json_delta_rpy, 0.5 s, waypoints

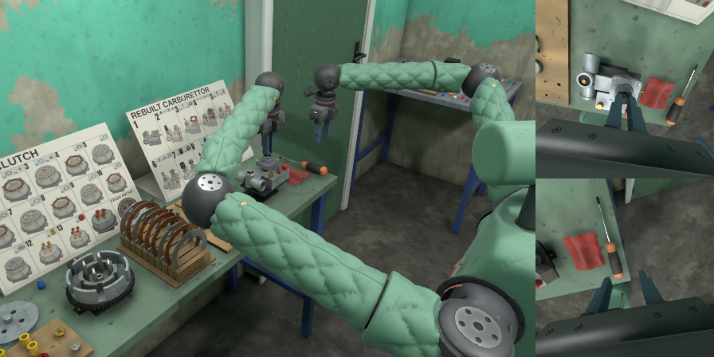R 732 -369 972, 0 0 -100, -2 -100 0, 46. L 801 -155 982, 0 0 -100, 0 -100 0, 10. Base. Camera 49 835 1626, 52 -68 -52, -79 -61 2

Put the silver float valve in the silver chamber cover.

{"right": {"position": {"x": 0.2, "y": -0.1, "z": 0.9}, "rotation": {"roll": 0.0, "pitch": -0.1, "yaw": 0.0}}, "left": {"position": {"x": 0.7, "y": -0.1, "z": -6.8}, "rotation": {"roll": -0.1, "pitch": -0.1, "yaw": 0.0}, "grip": 0.00}}
